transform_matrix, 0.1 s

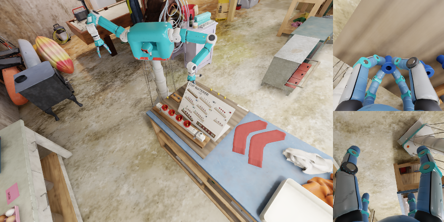R 310 -374 1236, 1 1 -100, 1 100 1, 126, tips 0 -73 123, 72 0 123, 0 72 123, -72 0 123. L 240 458 868, 1 0 -100, 53 85 1, 21, tips 0 17 123, 17 0 122, 0 -17 123, -17 0 123. Base. Camera 1329 659 1849, -56 -28 -78, -29 95 -14
right matrix: -1.000 0.014 0.012 0.310 0.014 1.000 0.013 -0.374 -0.012 0.013 -1.000 1.236; gripper: 0.126; thumb: 0.000 -0.073 0.123; index: 0.072 0.000 0.123; middle: 0.000 0.072 0.123; ring: -0.072 0.000 0.123
left matrix: -0.848 0.530 0.009 0.240 0.530 0.848 0.001 0.458 -0.007 0.005 -1.000 0.868; gripper: 0.021; thumb: 0.000 0.017 0.123; index: 0.017 0.000 0.122; middle: 0.000 -0.017 0.123; ring: -0.017 0.000 0.123
base: 0.000 0.000 0.000

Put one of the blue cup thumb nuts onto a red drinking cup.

left matrix: -0.848 0.530 0.009 0.240 0.530 0.848 0.001 0.458 -0.007 0.005 -1.000 0.874; gripper: 0.006; thumb: 0.000 0.012 0.121; index: 0.012 0.000 0.121; middle: 0.000 -0.010 0.120; ring: -0.011 0.000 0.120
